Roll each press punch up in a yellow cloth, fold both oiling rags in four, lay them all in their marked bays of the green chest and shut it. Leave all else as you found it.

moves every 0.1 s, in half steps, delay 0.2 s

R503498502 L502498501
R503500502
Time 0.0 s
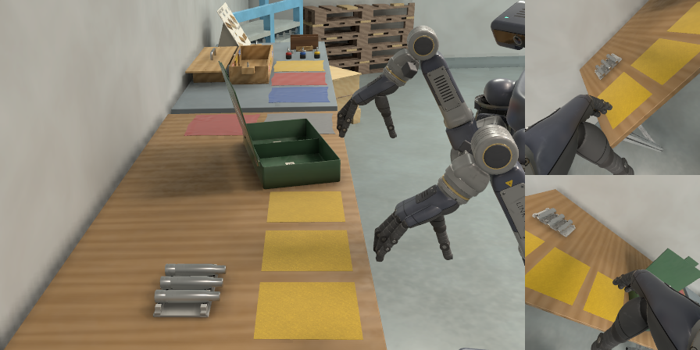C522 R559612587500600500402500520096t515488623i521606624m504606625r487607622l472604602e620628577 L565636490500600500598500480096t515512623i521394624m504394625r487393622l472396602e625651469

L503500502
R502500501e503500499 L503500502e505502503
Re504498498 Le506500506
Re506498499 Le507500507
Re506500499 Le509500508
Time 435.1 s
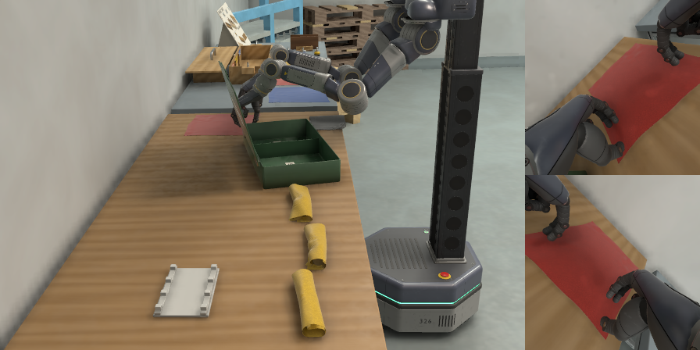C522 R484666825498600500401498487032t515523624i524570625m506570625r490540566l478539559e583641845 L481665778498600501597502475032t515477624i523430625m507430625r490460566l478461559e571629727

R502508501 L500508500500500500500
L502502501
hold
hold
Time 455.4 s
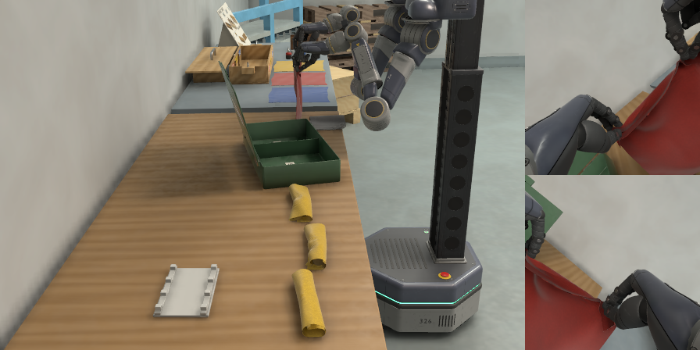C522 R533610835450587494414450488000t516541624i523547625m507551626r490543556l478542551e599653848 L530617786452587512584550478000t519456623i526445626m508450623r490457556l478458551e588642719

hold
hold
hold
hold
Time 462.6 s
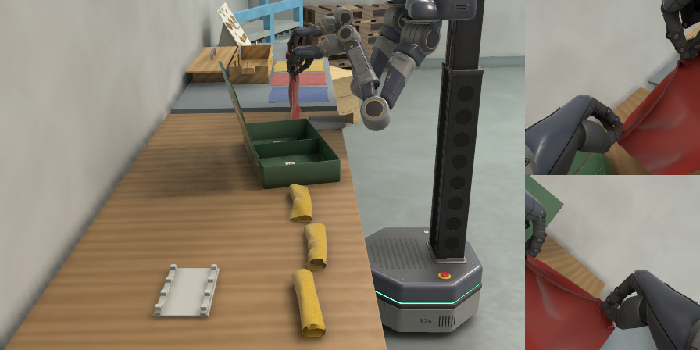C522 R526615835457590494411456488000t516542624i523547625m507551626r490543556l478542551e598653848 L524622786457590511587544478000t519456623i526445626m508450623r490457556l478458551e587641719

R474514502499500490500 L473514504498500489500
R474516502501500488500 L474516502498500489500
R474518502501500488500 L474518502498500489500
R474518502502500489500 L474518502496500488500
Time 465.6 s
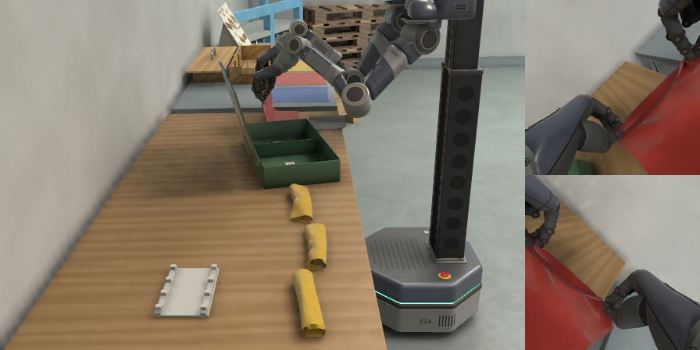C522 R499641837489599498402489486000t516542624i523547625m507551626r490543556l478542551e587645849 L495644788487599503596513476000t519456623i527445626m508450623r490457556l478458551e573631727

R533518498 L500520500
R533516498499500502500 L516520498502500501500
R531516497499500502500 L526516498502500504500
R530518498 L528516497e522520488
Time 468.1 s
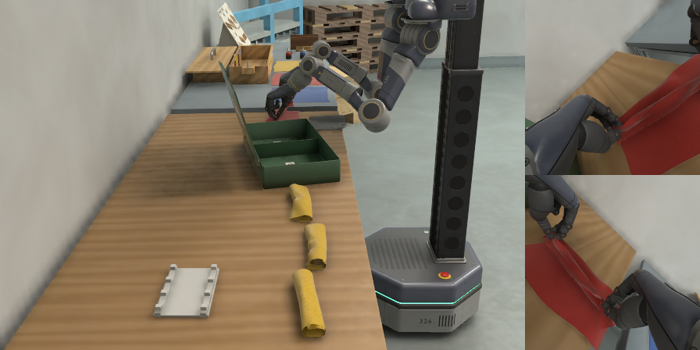C522 R522660835485599498402485486000t516542624i523547625m507551626r490543556l478542551e616660853 L508661787486599504596515476000t519456623i526445626m508450623r490457556l478458551e590646725

R513508499501500503500 L510506499501500503500
R507506500
L503498499499500502500
L502498501
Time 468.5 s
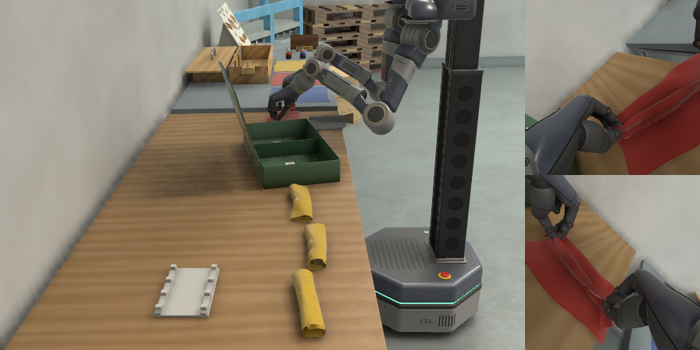C522 R524662835483599498402483486000t516542624i523547625m507551625r490543556l478542551e620661853 L510663787483599505595517476000t519456623i526445626m508450623r490457556l478458551e593647725

hold
hold
hold
R506498499499500502500t503528486i496488494m498486491r499500501 L506498499t500475487i494517493m497510495
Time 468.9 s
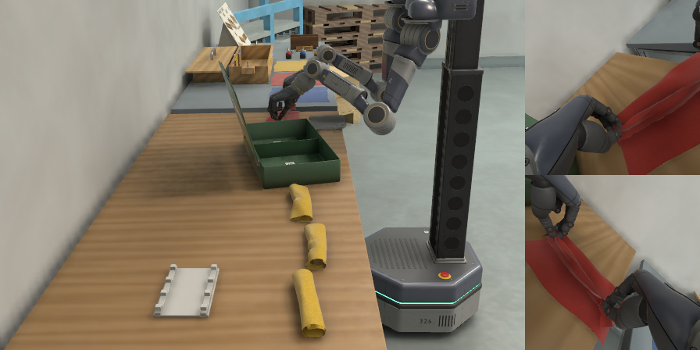C522 R524663835483599498402483487000t516542624i523547625m507551625r490543556l478542551e620661853 L510663787483598504595517476000t519456623i526445626m508450623r490457556l478458551e593647725

R508498498t501509495i500501499m499499496r500498503l500500502 L508498498501500503500t498492495i496504497m498498499r500500503l500501501
R510498499501500503500t499488500i501519501m500516499r500499505l501498506 L510498499t496515501i498489500m500483502r500504505l501502506
R510498499501500503500t500476503i500521501m501525503r500498505 L510500499501500503500t496525502i499484500m501477502r500503509l501502507
R508500498499500502500t499475503i500517501m500519503l500499503 L508498498t497528502i499483500m500478502
R507500500499500502500t500486501i499512500m500511501r500500502l500500502 L508498498501500503500t499514500m500490500l500501503
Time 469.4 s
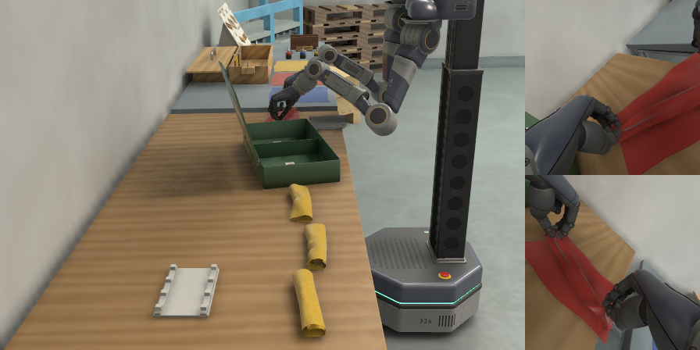C522 R525662835481598498403481487005t516539623i525558625m506559624r490542560l478540555e622661854 L511663787482598504595519476007t517462623i524439626m506440624r490460560l479460555e595649725

R507498500501500503500r500500502 L510500499t500504500i499496499
R509498501501500503500r500500502l500500502 L509500501m500501500r500500501l500500501e506500494
R507498500r500500502 L506498499t500499500e502498494
Rr500500502 Le499498497
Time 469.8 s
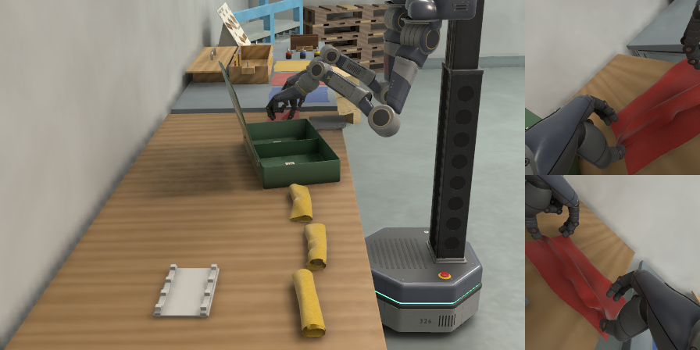C522 R526662835480598498403480487039t515520625i524574626m506574626r490541563l478540558e624662854 L513663787480598505595520476041t515482624i524426625m506425625r490460565l478461559e597650725

Rl501500501 L502498501
hold
Rr500499501
hold
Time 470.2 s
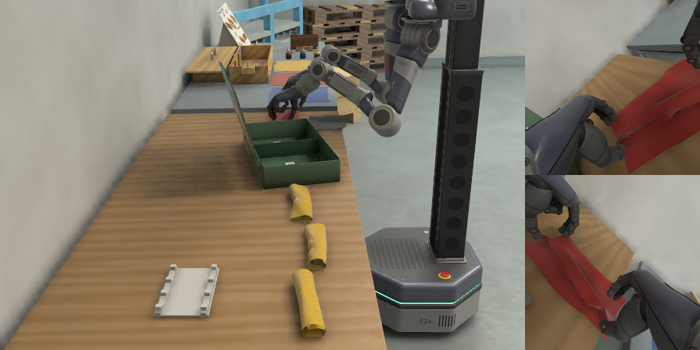C522 R527662835480598497403479487040t515519625i524574626m506575626r490541565l479540559e625662854 L513663787480598505595520476040t515481624i524426625m506426625r490460566l478461560e597649724

L502498501t500498500m500501500
L501498506499500497500t501491499i500504500m500504499r500499498l501500499
L498500511497500493500t500497500i500501500m500501500r500499500l501500500
L496502514498500489500t501491499i500505500m500505499r500500499l500500499
L495502518497500486500t500504500i500500501m500500501r500500501l500500501
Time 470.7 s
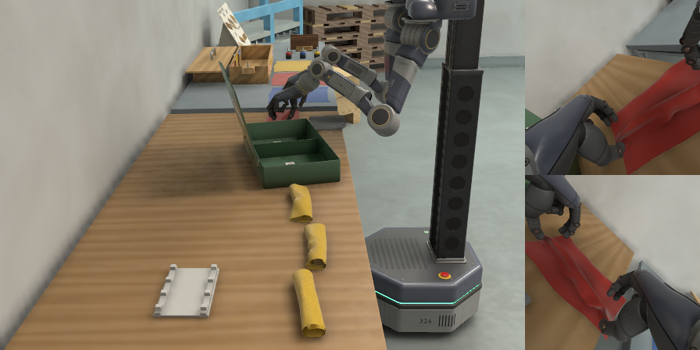C522 R527662835480598498403480487041t515519625i524574626m506575626r490540566l479540559e625662854 L513663788483598504595518476032t515475624i524428625m506428625r490460565l479461559e594648725

L496500521497500483500i500499500
L494502523495500482500
L494506523495500482500m500499500
L496508517496500488500
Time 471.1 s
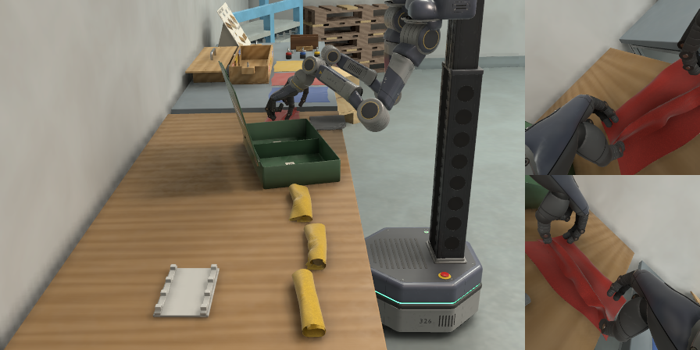C522 R527662835480598498403480487041t515519625i524574626m506575626r490540566l479540559e625662854 L512664792495600501597505475035t515478624i524428625m506428626r490460566l479461560e585643727

L498512506
L500516500t500500501
L500514500
L500510500
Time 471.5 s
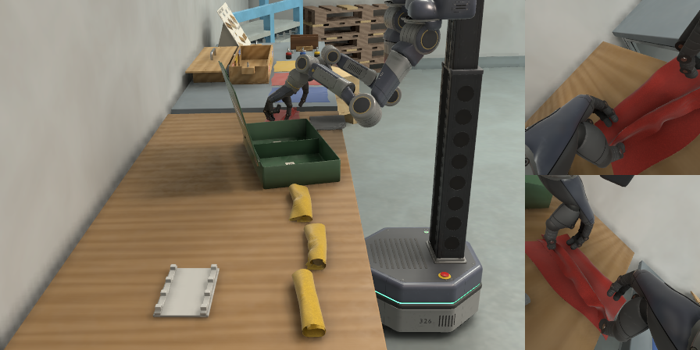C522 R527662835480598498403480487041t515519625i524574626m506575626r490540566l479540559e625662854 L511667794501600499597499475037t515479624i524427625m506428626r490460566l479461560e582642729

L502504501
hold
hold
L503502499
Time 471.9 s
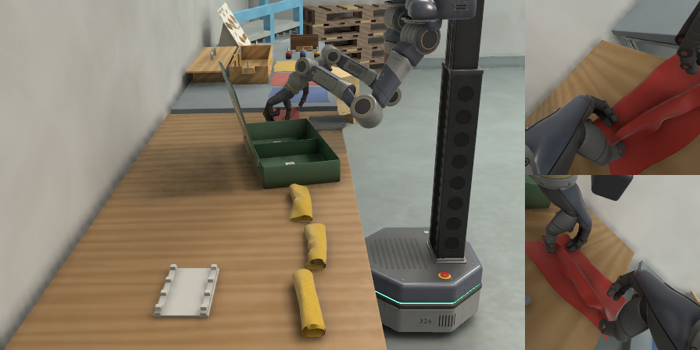C522 R527662835480598498403480487041t515519625i524574626m506575626r490540566l479540559e625662854 L511668794500600500597499475036t515479625i524427625m506428626r490460566l479461560e583642729

L503504499
L500504500
L500504500
L502504501
L503504499
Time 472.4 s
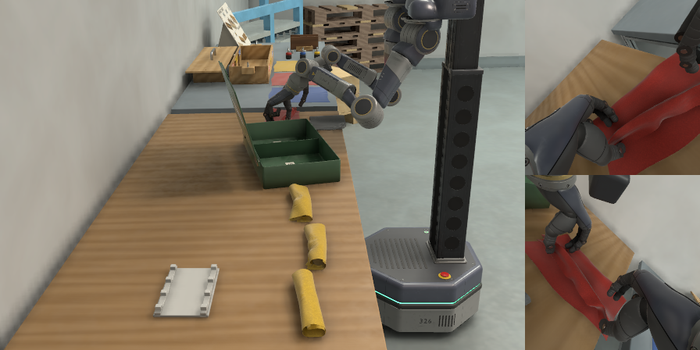C522 R527662835480598498403480487041t515519625i524574626m506575626r490540566l479540559e625662854 L511669794500600500597499475036t515479625i524427625m506428626r490460566l479461560e583643730

hold
hold
hold
L507502500t500508500i500491501m500490500
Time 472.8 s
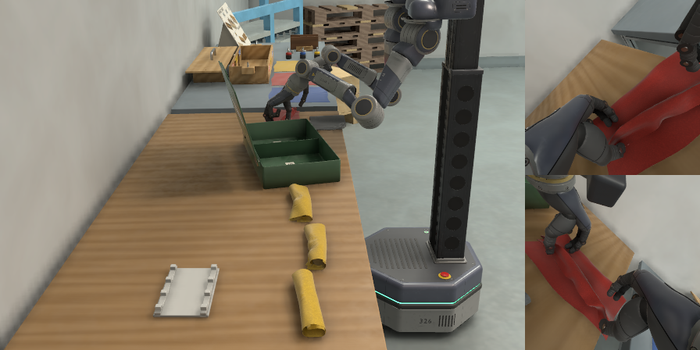C522 R527662835480598497403479487041t515519625i524574626m506575626r490540566l479540559e625662854 L511669794500600500597500475036t515479625i524427625m506428625r490460566l479461560e584643730

L511502498t500511500i500489501m500488500
L514502497i500489500m500488500
L511504498t500503499i500492499m500493499
hold
L503502499t500499500m500498500
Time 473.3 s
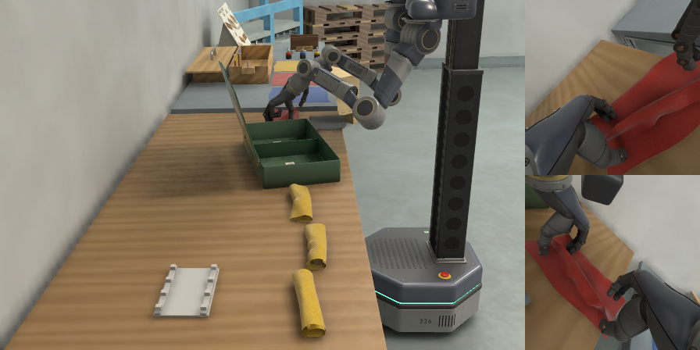C522 R527662835480598498403479487041t515519625i524574626m506575626r490540566l479540559e625662854 L513669793500600500597500475057t515489625i524417626m506416625r490460566l479461560e585644729

Lt500497500m500498500
Lt500493500i500503501m500502501r500500499l500500499
L503500499t500488499i500507500m500505500r500500497l500500497
L503492499t501485498i499509500m500508500
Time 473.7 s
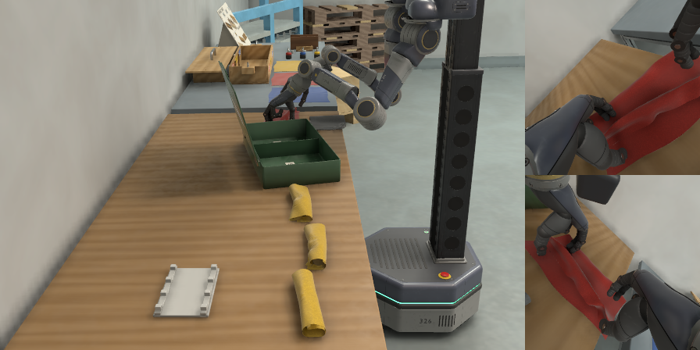C522 R527662835480598498403480487041t515519625i524574626m506575626r490540566l479540559e625662854 L513669793500600500597500475056t515485624i524415625m506414624r490460566l479461560e585644729

L503486499t500490499i499508500r500500497l501500497e489490495
L502488501t499511501i500498500m500500501r500500502l500500502
Lr500500502l500500502
hold
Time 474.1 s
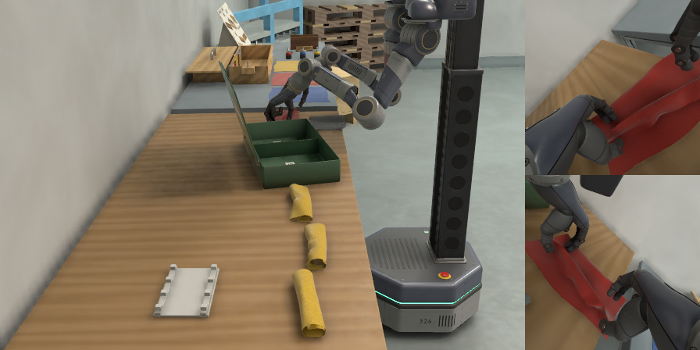C522 R527662835480598498403480487041t515519625i524574626m506575626r490540566l479540559e625662854 L513668793500600500597500475038t515475623i523423625m506421625r490460563l479461557e584643728

L502498501t500505500m500499500r500500502l500500501
Lt500494500i500504500m500505500r500500501
L498498503501500503500i500505500r500500501
L492496504502500504500i500505500m500505500
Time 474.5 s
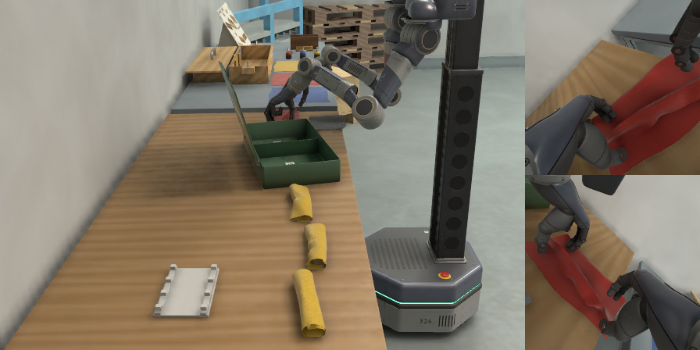C522 R527662835480598498403480487041t515519625i524574626m506575626r490540566l479540559e625662854 L513668793500600500597499475051t515486624i523420625m506420625r490460566l478461559e584643728

L492498504501500506500t500496500i500505500m500505500
L492498504501500506500i500504500m500505500
L493498507501500506500i500501500m500502499
L494498506501500506500t501489498i500505499m500505498r500500498l501500499
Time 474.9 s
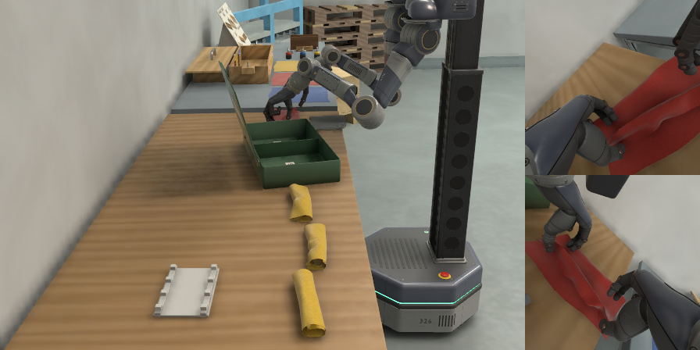C522 R527662835480598498403480487041t515519625i524574626m506575626r490540566l479540559e625662854 L511667794497600501597503475037t515479624i523427625m506427625r490460566l478461559e584643729

L496498502t501498500i500501500m500502500r499500500l501500500
Lt501492498i500504499m500505499r500500498l500500499
Lt500505501i500499501m500498501r500500501l500500501
hold
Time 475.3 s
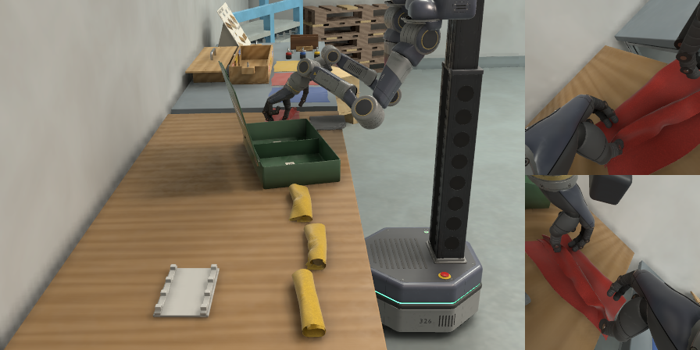C522 R527662835480598498403480487041t515519625i524574626m506575626r490540566l479540559e625662854 L509667795495600501597505475028t516473624i523429625m506431624r490460565l479461559e584643729

hold
L502502501
L502506501
L503508499
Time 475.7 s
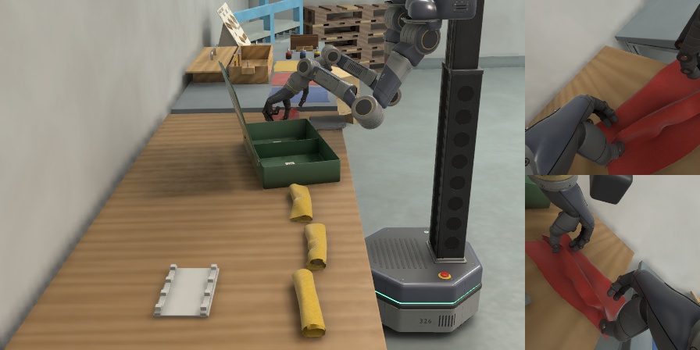C522 R527662835480598498403480487041t515519625i524574626m506575626r490540566l479540559e625662854 L509667795495600501597505475034t515477624i523428626m506429625r490460566l479461560e584643729

L503508499
L503508499
L502508501
L502508501
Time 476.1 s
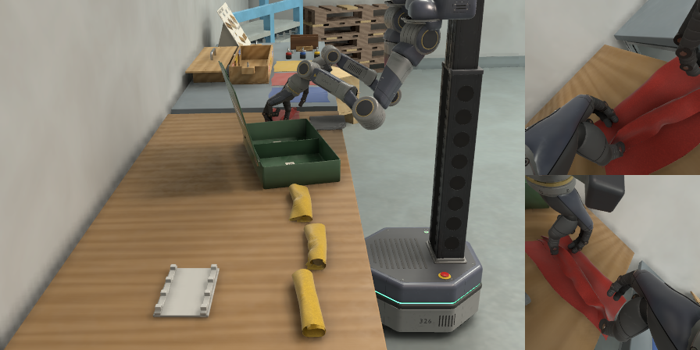C522 R527662835480598498403480487041t515519625i524574626m506575626r490540566l479540559e625662854 L509669795495600501597506475034t515477624i523428626m506429625r490460566l479461560e585644729

Lt500501500
hold
hold
L507508497t500504500i500497500m500496500
L512508496500500500500t501511500i500491500m500491500
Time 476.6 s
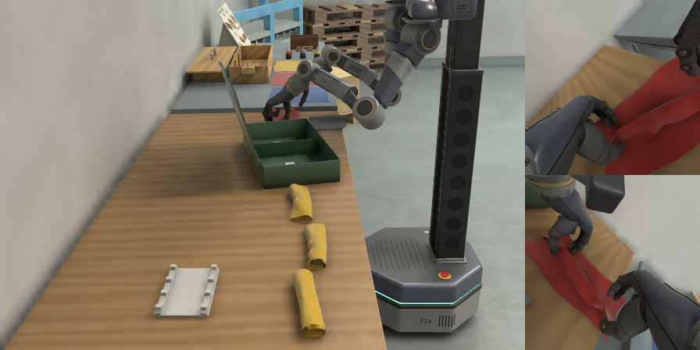C522 R527662835480598498403479487041t515519625i524574626m506575626r490540566l479540559e625662854 L509669795495600501597505475034t515478624i523428626m506429625r490460566l479461560e584644730

L517506497499500497500t501514501
L517506497t500516501
L512506496t500513500
Lt500510500
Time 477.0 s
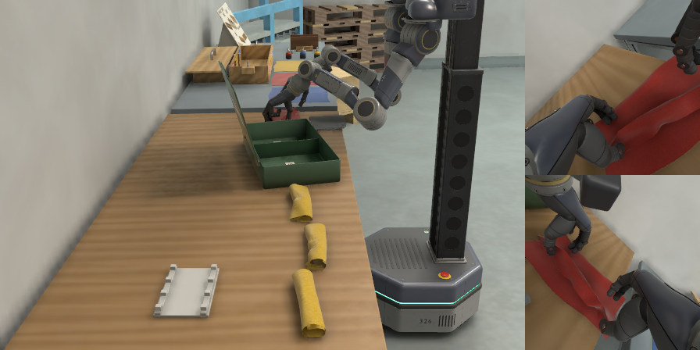C522 R527662835480598497403480487041t515519625i524574626m506575626r490540566l479540559e625662854 L511669795496600501597504475048t515483624i523420626m506421625r490460566l479461560e586644729

L504506501
hold
Lt500500501i500501500m500501500
L507506500t501489499i500505499m500504499r500500499l500500499
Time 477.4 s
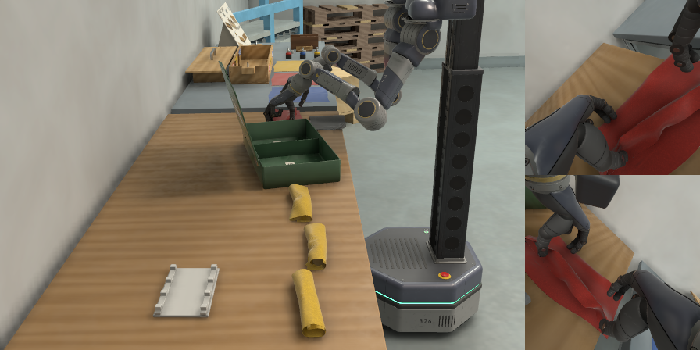C522 R527662835480598497403480487041t515519625i524574626m506575626r490540566l479540559e625662854 L512669794496600501597504475057t515491624i523420626m506420625r490460566l479461560e586645729

L511506498501500503500t501476497i499510499m500510498r500500497l500500497
L515506496t503465492i499515497m500515496l501500497
L516506494499500504500t503467491i499516497m499516496r500500497l501499497
L512502496t499509503i501498501m500497502r500500502l500500502
L508498498501500503500t498511505i501497502m500497503
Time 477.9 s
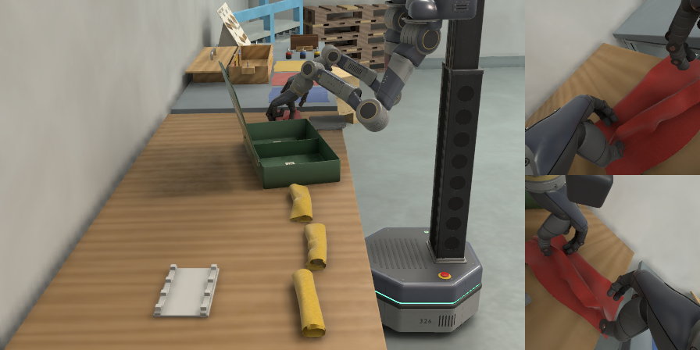C522 R527662835480598498403480487041t515519625i524574626m506575626r490540566l479540559e625662854 L514670794495600501597505475015t516463620i523433623m506433622r490460563l479461557e589647728

Lt499503502i500501501m500501501r500499499l500500499
Lt500496499m500505499r500500497
Lt500498501i500503500m500503500r500500497
L500502500499500497500t500503502m500500501r500500497l501499498
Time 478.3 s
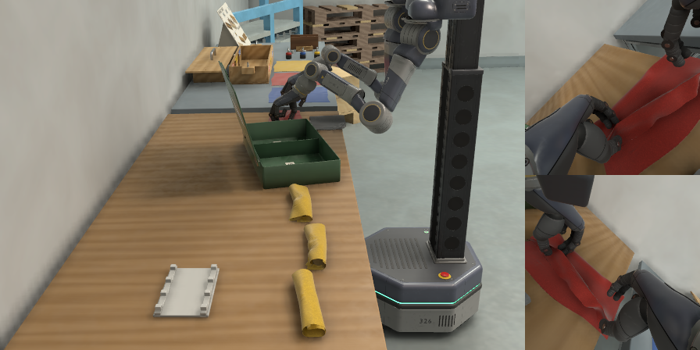C522 R527662835480598497403479487041t515519625i524574626m506575626r490540566l479540559e625662854 L515670793494600501597506475015t515465622i523435624m506435624r490459564l478460557e590647728

L500504500498500489500t500505502i501499501l501499498
L500506500497500486500r500499498l500499498
Lr500499500l500501500
Lr500500501l500501502
